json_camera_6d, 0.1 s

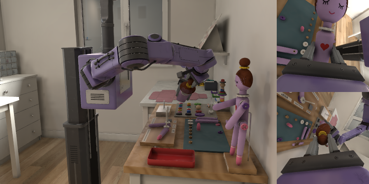R 247 -50 1197, -5 36 93, -52 -81 28, 33. L 238 18 1373, -36 77 -54, -93 -37 9, 51. Base. Camera 438, -2 -98 -19
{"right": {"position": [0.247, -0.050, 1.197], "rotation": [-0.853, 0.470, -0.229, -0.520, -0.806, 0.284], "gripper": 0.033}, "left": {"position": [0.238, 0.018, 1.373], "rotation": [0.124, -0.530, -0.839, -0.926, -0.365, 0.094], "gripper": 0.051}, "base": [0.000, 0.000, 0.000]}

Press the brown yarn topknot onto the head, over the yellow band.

{"right": {"position": [0.246, -0.046, 1.203], "rotation": [-0.853, 0.467, -0.232, -0.519, -0.806, 0.285], "gripper": 0.000}, "left": {"position": [0.238, 0.018, 1.373], "rotation": [0.124, -0.531, -0.838, -0.926, -0.365, 0.094], "gripper": 0.041}, "base": [0.000, 0.000, 0.000]}
